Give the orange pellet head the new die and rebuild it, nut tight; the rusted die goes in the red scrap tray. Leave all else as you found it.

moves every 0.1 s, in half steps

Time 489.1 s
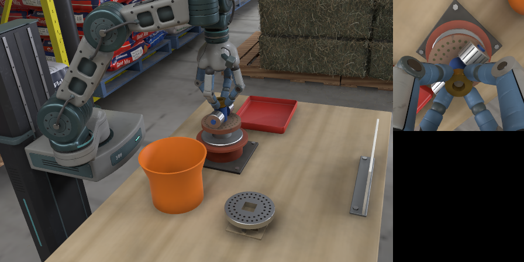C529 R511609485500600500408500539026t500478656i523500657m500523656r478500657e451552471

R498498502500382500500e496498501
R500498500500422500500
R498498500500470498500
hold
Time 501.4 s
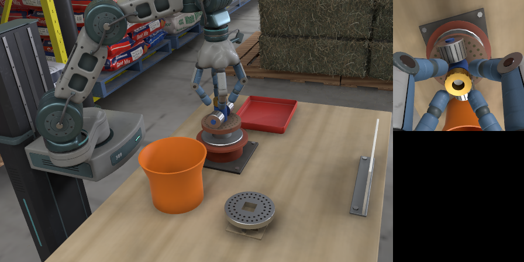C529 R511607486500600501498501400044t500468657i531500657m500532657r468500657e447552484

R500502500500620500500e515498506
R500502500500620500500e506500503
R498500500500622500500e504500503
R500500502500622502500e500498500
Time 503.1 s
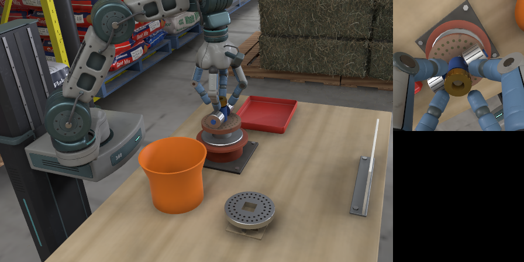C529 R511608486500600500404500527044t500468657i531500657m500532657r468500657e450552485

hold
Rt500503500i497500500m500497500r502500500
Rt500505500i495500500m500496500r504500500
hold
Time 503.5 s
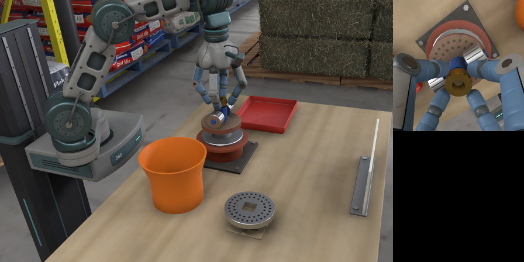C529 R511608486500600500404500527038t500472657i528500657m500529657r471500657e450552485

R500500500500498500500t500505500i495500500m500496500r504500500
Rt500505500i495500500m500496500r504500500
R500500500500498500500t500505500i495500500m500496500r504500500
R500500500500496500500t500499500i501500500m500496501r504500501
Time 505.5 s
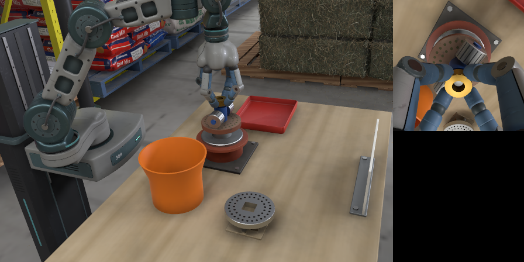C529 R511608486500600500586500450026t500478656i522500657m500523657r477500656e440551478

R500498500500378500500
R500498500500378500500
R500498500500378500500
R500498500500378500500
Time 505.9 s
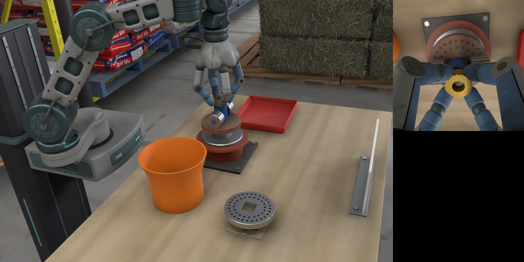C529 R511608486500600500593500536026t500478656i522500657m500523657r477500656e441552475

R500498500500378500500
R500498500500378500500
R500498500500380500500
R500498500500380500500
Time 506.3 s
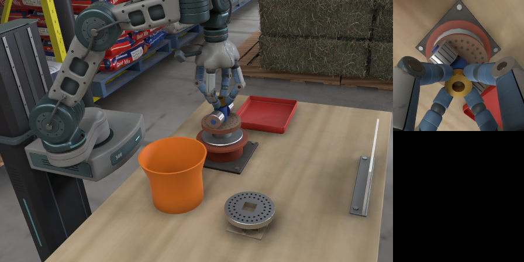C529 R511608485500600500530499595026t500478656i522500657m500523657r477500656e446552472

R500498500500378500500
R500498500498378500500
R500498500498378500500e518498499
R500498500500378500500e502496500
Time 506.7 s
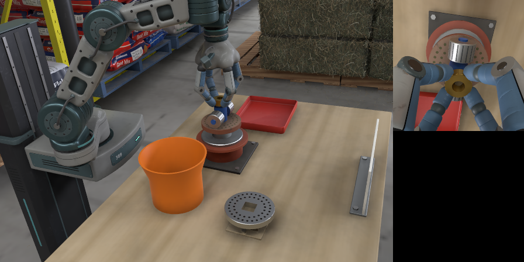C529 R511608485500600500444500583026t500478656i522500657m500523657r477500656e451552471

R500498500500378500500e500496500
R500498502500378500500e498498502
R500498502500378500500e498500502
R500498502500380498500e500500500
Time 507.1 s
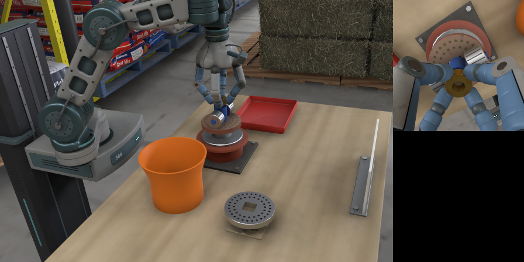C529 R511608485499600500400499509026t500478656i522500657m500523657r477500656e450551472

R500498500500418498500
R500498500500466500500
R500498500500492500500
hold
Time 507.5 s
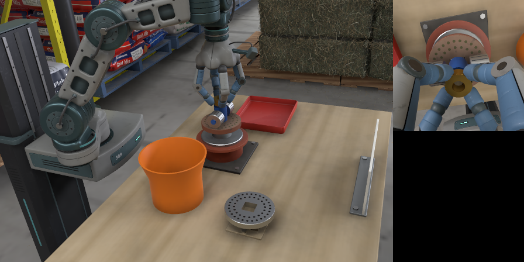C529 R511608485500600500402500482026t500478656i522500657m500523657r477500656e451551472

hold
R500498500500502500500t500523487i464500476m501465476r534500478
R500498500500504500500t500510495i484500492m500484492r515500492
Rt500499500i501500500m500501500r499500500
R500498500500510500500t500497500i503500500m500503500r497500500
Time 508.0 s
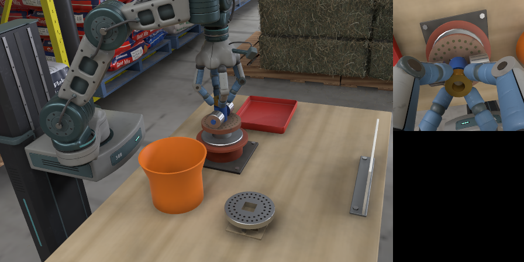C529 R511608485500600500401500484028t500476657i524500657m500524657r476500656e451551472

R500498500500550500500t500496500i504500500m500504500r496500500
R500500502500592500500t500494500i507500500m500506500r494500500
R498500502500614500500
R498500500500620500500i504500500
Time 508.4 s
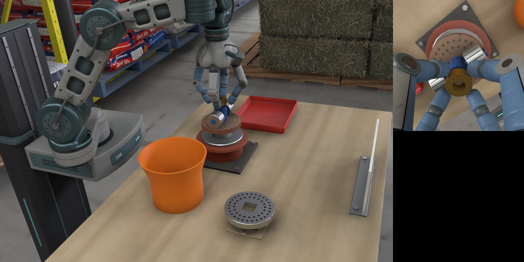C529 R511608486499600500408499539040t500470657i530500657m500530657r470500657e448551472

R500498500500622498500t500498500
R500498500500622498500
R500498500500622500500r500500501
R500500500500622500500
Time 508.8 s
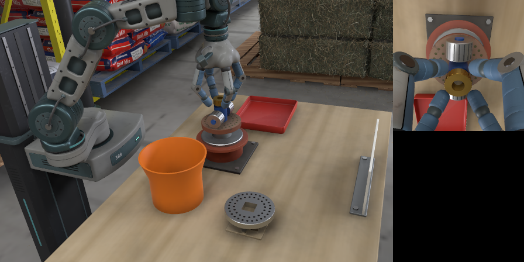C529 R511607486500600500473500596044t500468657i531500657m500531657r469500657e443551474

R500500500500622500500
R500498500500622500500
R502498500500620500500t500500501
R502500500500620500500
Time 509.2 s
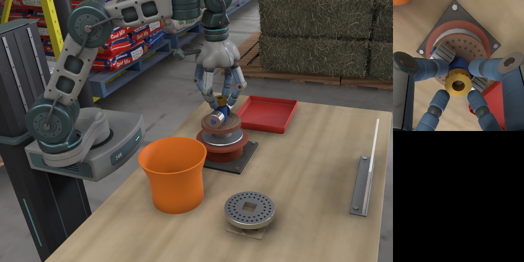C529 R511608486500600500559500581044t500468657i531500657m500531657r469500658e440550476

R500498500500616500500e495510523
R500496500500612500500
R500498502500614500500
R500504498500620500500
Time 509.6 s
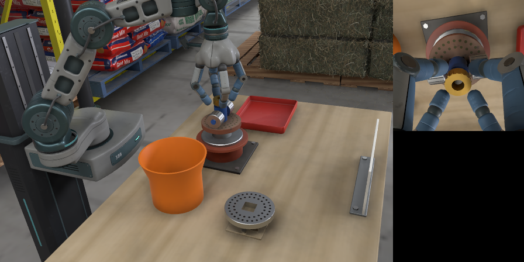C529 R511607486500600500600500509044t500468658i531500657m500531657r469500658e440552480

R500502498500622500500
R498500500500620500500
R500500500500620500500
R500502498500622502500
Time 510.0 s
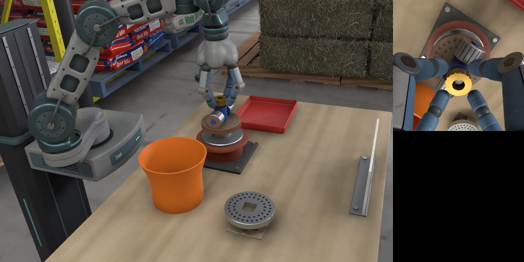C529 R511607486500600501569500428044t500468658i531500657m500531657r469500658e442552482

R500502500500622502500
R500502500498622502500
R500500500498622500500
R500500500500622500500
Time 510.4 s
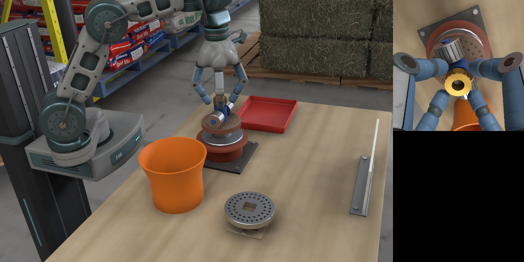C529 R511607485500600500486500401044t500468658i531500657m500531657r469500658e447551484

R500500500500620500500e515500506
R500500502500620502500e506500503
R498500500500622502500e496498497
R500500500500620500500e498498500
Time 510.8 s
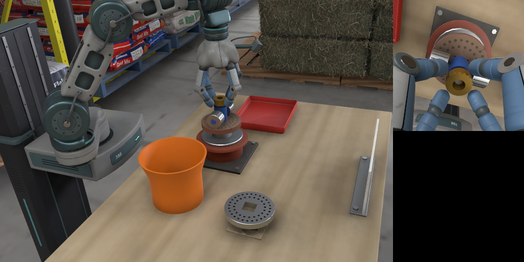C529 R511607486500600500414500448044t500468658i531500657m500531657r469500658e449551485

R500500500500582500500
R500500502500534500500
hold
hold
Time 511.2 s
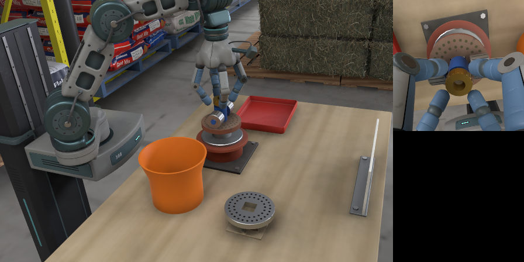C529 R511607486500600500401500483044t500468658i531500657m500531657r469500658e449551485

Rt500505500i497500500m500497500r504500500
R500498500500498500500t500506500i496500500m500496500r505500500
R500500500500496500500t500506499i496500500m500496500r506500499
R500500500t500506499i496500500m500496500r506500499
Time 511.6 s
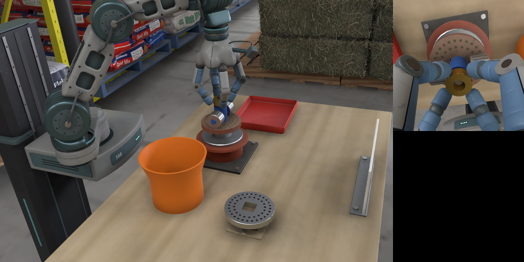C529 R511607486500600500402500481034t500475657i528500657m500528657r474500657e449551485

R500500500500498500500t500506500i496500500m500496500r505500500
R500500500500498500500t500499500i496500500m500496500r504500500
R498500500500496500500t500501500i499500500m500499500r501500500
R498500500500490500500t500512494i484500492m500484492r517500492
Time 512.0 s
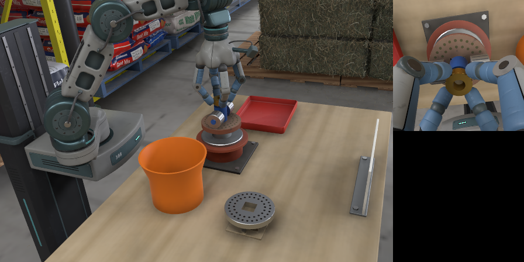C529 R511607486500600500402500479031t500476658i526500658m500526657r476500658e449551485

R500500498500454500500t500524488i468500482m500469482r532500481
R500500498500412500500t500530481i459500471m500459471r542500469
R500498498500386500500t500529482m500460472r541500470
R500496498500378500500
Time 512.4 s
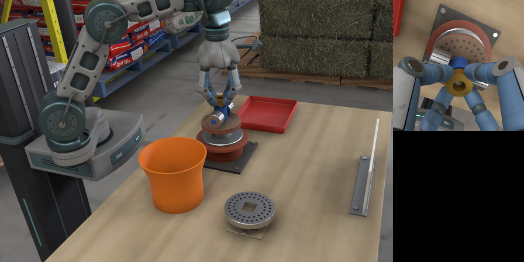C529 R511607486499600500435499424026t500478656i523500656m500523656r478500657e446551484

R500496498500378498500t500528483i461500473r540500471
R500496498500378498500
R500496498500376498500
R500496498502376500500
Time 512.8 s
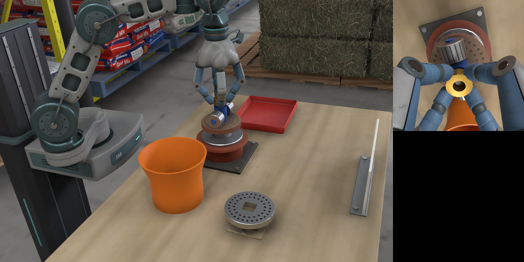C529 R511607486500600500518500402026t500478656i523500656m500523656r478500657e442550482

R502496498502378500500
R502496498500378498500
R502496498500378498500e487494480
R502496498500376500500
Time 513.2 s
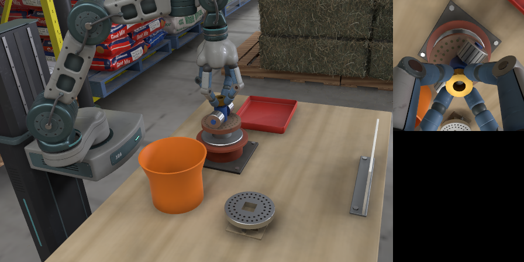C529 R511607486500600500588500453026t500478656i523500656m500523656r478500657e439549479

R502496500500376500500
R502496500500378498500
R502496500500378498500
R502496500500378500500
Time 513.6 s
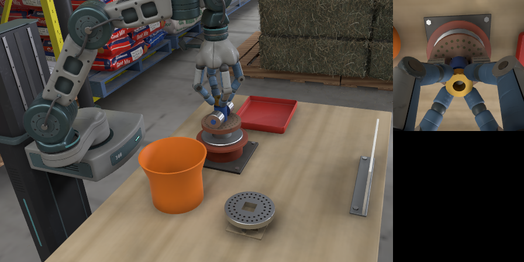C529 R511607485500600500592500540026t500478656i523500656m500523656r478500657e441551476

R502496502500378500500
R502496502500378500500
R502496502500378500500
R502496502500378500500
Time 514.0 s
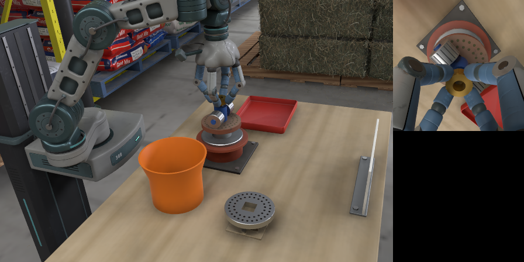C529 R511607485500600500526500596026t500478656i523500656m500523656r478500657e444551473

R500496502500378500500
R500496502500378500500
R500496502500378500500
R500496502500378500500e516492498
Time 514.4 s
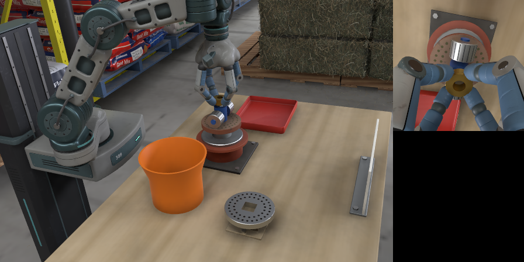C529 R511607485500600500441500581026t500478656i523500656m500523656r478500657e449551472

R500494502500378500500e506492501
R498494502500378500500e504494501
R498492502500378500500e500492502
R500496500500386500500e498496502
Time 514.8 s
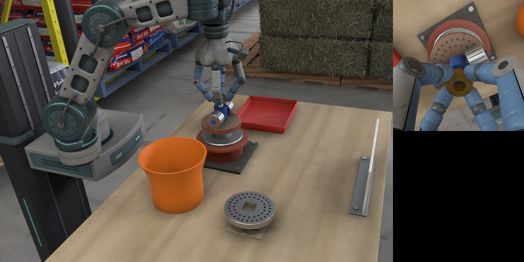C529 R511606486500600500400500505026t500478656i523500656m500523656r478500657e450550472

R500498498500428500500
R500498500500472500500
R500500500
hold
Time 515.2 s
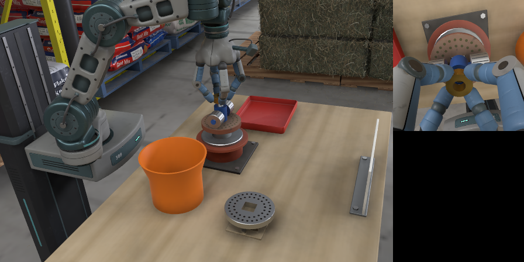C529 R511606486500600500402500482026t500478656i523500656m500523656r478500657e451549472

R500496500500508500500i461499472r540499470
R502482500500540500500
R504468501500570500500
R512466500498576500500
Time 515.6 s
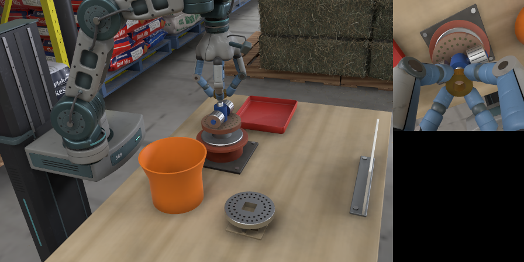C529 R512602486500600501401500516026t500478656i523500656m500523656r478500656e448546473

R520470501498568500500
R526472500500562500500
R542482502500570500500e510484544
R568498504498586500500e542502528
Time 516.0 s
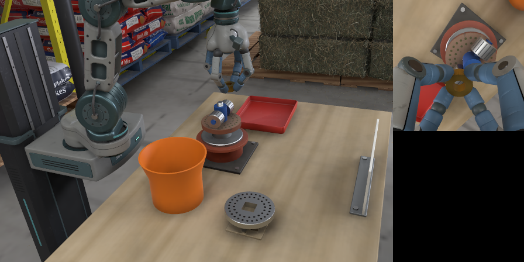C529 R519598486499600501422499563026t500478656i523500656m500523656r478500656e448541481

R587514500498590500500e574520508
R595528499498582500500e589534497
R597536502498564498500e592542495
R595544501500546498500e587550500
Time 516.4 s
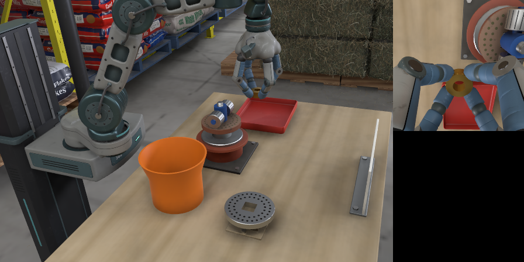C529 R538605486499600500466500594026t500478656i523500656m500523656r478500656e465547483

R589554502500550498500t500527484i461499472m499461472r540499470e581544512
R581566501500568498500i461499472m499461472r540499470
R569578500498582498500i461499472m499461472r540499470
R553588497498588498500i461499473m499461473r540499470
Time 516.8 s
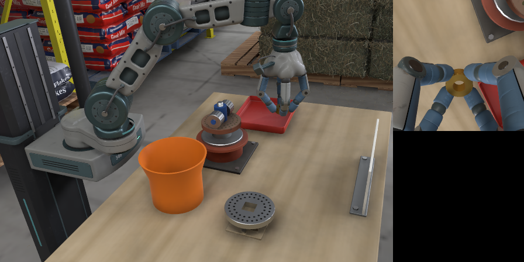C529 R554620487499600500517500599026t500478656i523500656m500523656r478500656e480555486

R536596501500590498500i461499473m499461473r540499470
R522600501500588498500i461499472m499461472r540499470
R512594500500588500500i461499472m499461472r540499470
R506580501500588500500i461499472m499461472r540499470
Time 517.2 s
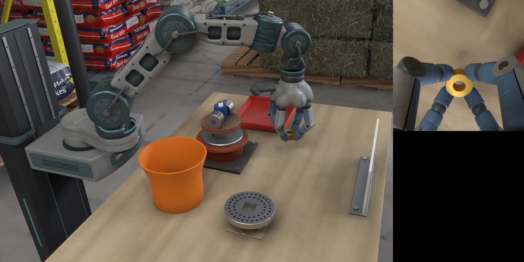C529 R558640487499600500573501568026t500478656i523500656m500523656r478500656e487560487

R502560500500578498500i461499473m499461473r540499470
R500538500500564498500i461499473m499461473r540499470
R498518500500542500500i461499472m499461472r540499470
R500506502500518500500i461499472m499461472r540499470
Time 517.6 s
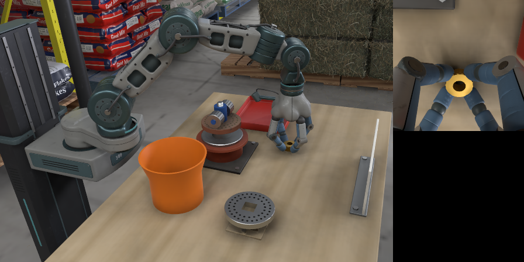C529 R558647487500600500594500534026t500478656i523500656m500523656r478500656e489562488

Ri461499472m499461472r540499470
Ri461499472m499461472r540499470
Rt500526485i462499474m499462474r539499472
R500500500500500500500t500513494i480499490m499480490r521499489
Rt500499500i501500500m500501500r499500500
Rt500498500i502500500m500502500r498500500
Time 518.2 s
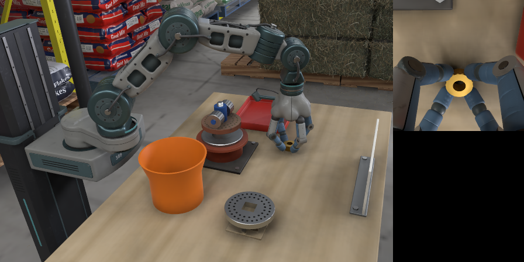C529 R558647487500600500594500533028t500477657i524500657m500524657r477500657e489561488

Rt500496500i504500500m500504500r496500500
Rt500488500i511500500m500511500r488500500
Rt500473500i527500500m500525500r472500500
Rt500468499i529500500r467500499
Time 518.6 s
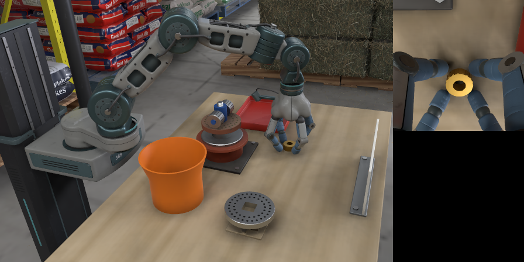C529 R558647487500600500594500533054t500463657i536500657m500536657r465500657e489561488

Rt500473498i526500499m500516500r471500498
Rt500492500i517500498m500506500r487500499
Rt500505501i502500500r502500501
Rt500508502i493500501m500502501r508500502
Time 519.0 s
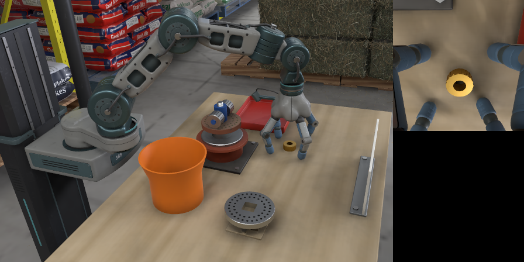C529 R558647487500600500594500533089t500443657i561500656m500551657r441500656e489561488

Rt500506501i491500501
Rt500505500i492500501m500493500r508500500
R500502500t500518496i475500495m500473493r526500494
Rt500528492i461500488m500460486r540500487
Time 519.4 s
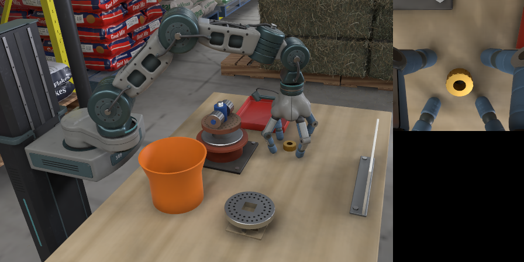C529 R558647487500600500594500533070t500454657i547500657m500543657r455500657e489561488

Rt500516496i473500492m500477492r525500492
Rt500484503i519500504m500523505r480500504
Rt500476506i531500507m500534509r468500508
R500484500t500483504r472500506
